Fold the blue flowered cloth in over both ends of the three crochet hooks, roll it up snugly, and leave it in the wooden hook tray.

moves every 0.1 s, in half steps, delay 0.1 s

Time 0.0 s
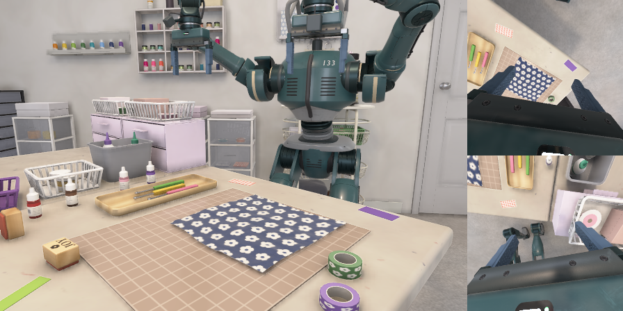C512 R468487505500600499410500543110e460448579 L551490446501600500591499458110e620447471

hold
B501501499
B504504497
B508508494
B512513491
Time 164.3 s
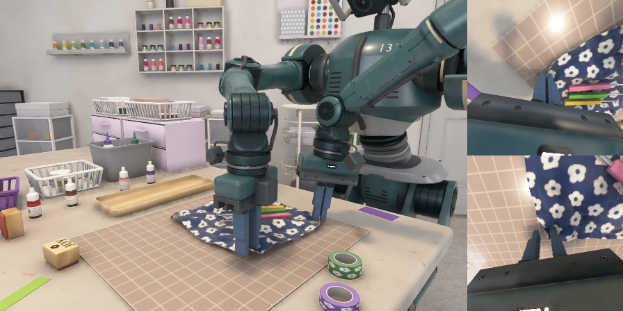C512 R506561368500600500560500580020e506493442 L545564402487599501401487503002e593465357

R510452533500486500540 L500498500501500532500e550544461
R513468552500474500540e450462546 L498498499502500530500e555554461
R511484563501468498540 L498498499502500530500e554560468
R512496566501466498500 L498498499501500532500e555568473
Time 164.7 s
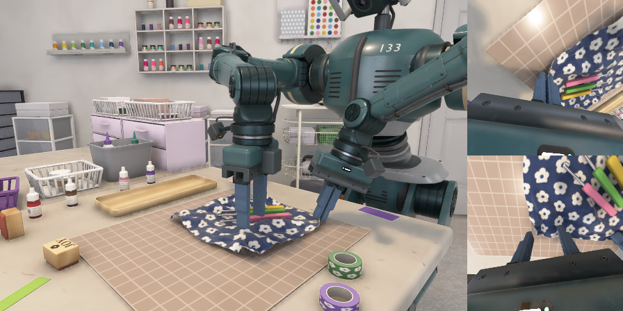C512 R509552377499600499548501588051e498485449 L545564402463593502407463502002e603474350

R512502566500466500500 L498498499499500531500e559572475
R513504564500466500500 L498496499501500528500
R511504563501466498500 L499496497500500516500e536538492
R511502563501466498500
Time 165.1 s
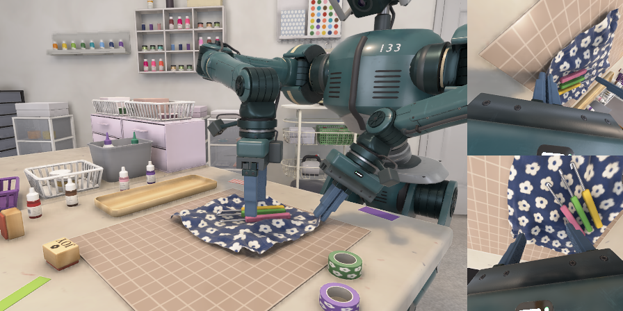C512 R511552391499600499524501597078e489482460 L545563402445583503417445502002e615488345

R511502563501466498500
R511502563502468501500
R511502556502470501500
R509502546500476500500
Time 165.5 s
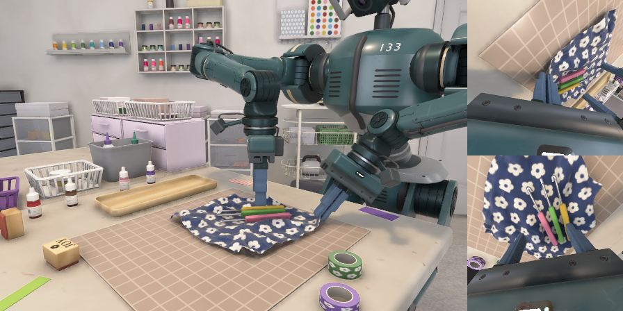C512 R514552405499600499498501600078e483480470 L545563402444583503417444502002e617490344

R506502526501486498500
R502500508
R500500500
R500500500
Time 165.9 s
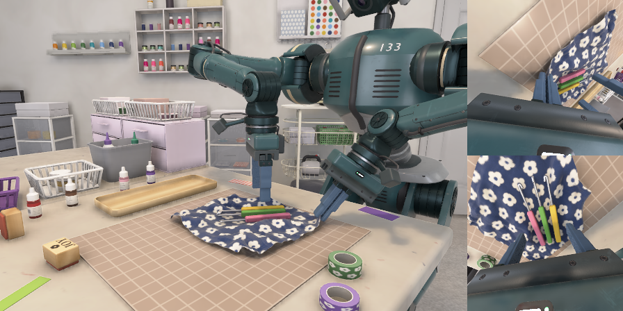C512 R515553410500600499489501599078e481480475 L545563402444583502417444502002e617490344

R500504500500500500490
R498520499500498500500
R496534498500494500500
R496536498
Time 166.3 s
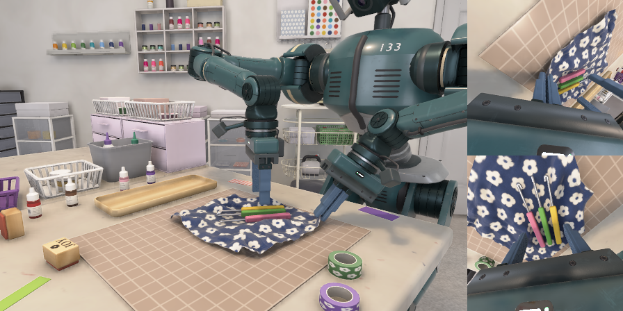C512 R515556410500600500488500599068e481481474 L545563402444583502417444502002e617490344

R498532499500498500500
R498528499
R498526499
R500516500
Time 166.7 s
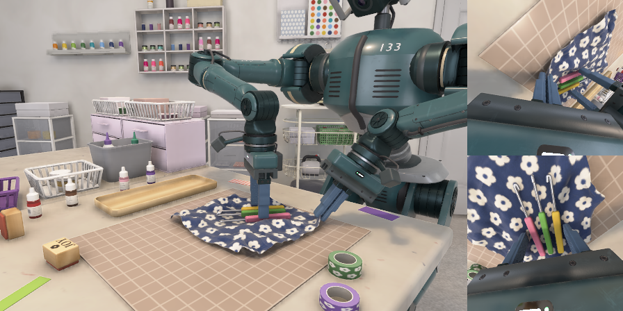C512 R514562409500600500486500599068e482485473 L545563402444583502417444502002e617490344

hold
hold
R499500502500500500487
hold
R500500500
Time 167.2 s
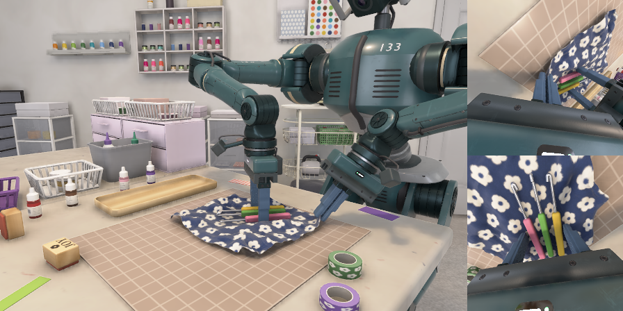C512 R514564409500600500486500599065e482486473 L545563402444583502417444502002e617490344

hold
R500500500500500500488
hold
hold
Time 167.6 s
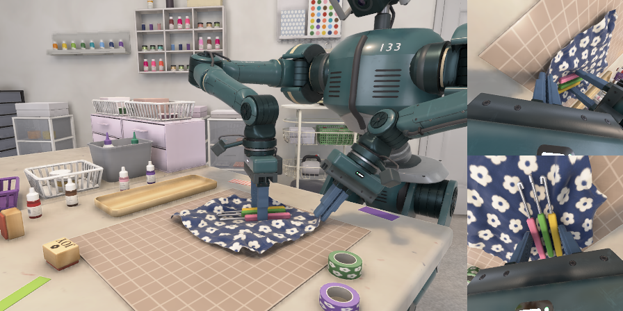C512 R514564409500600500486500599046e482486473 L545563402444583502417444502002e617490344

hold
R500500500500500500491
hold
hold
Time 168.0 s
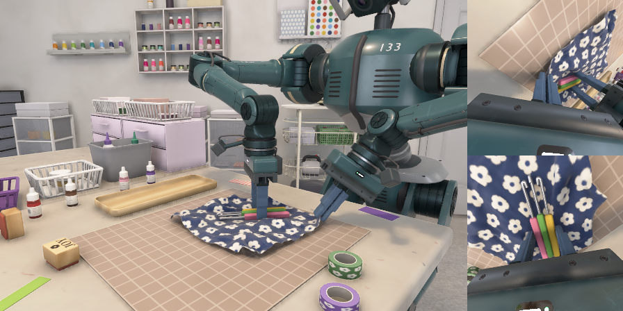C512 R514564409500600500486500599039e482486473 L545563402444583502417444502002e617490344

hold
hold
R500500500500500500506
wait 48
R500484500
R500468500
R500464500
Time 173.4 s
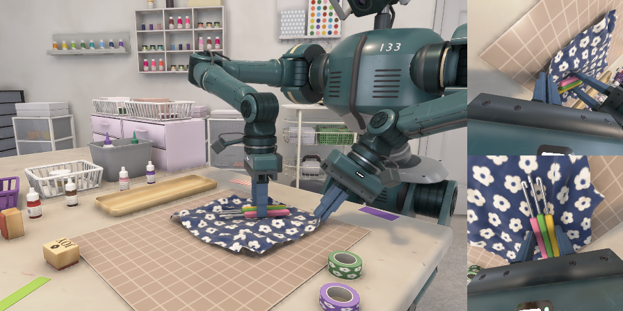C512 R514561409500600500486500599038e482486473 L545563402444583502417444502002e617490344

R500470500
R500482500
hold
R500500500
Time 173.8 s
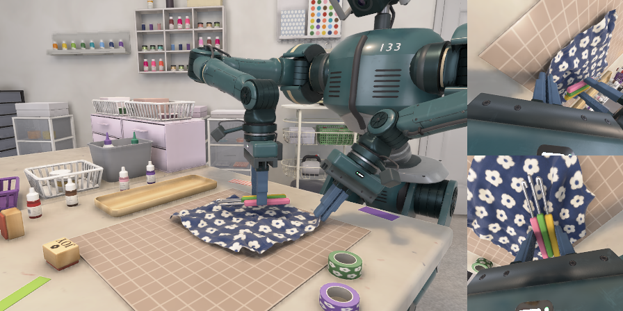C512 R514556409500600500486500599038e481482474 L545563402444583502417444502002e617490344

hold
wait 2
R499502486500514500500
R499506472500530500500
R499514472500530500500e511502476
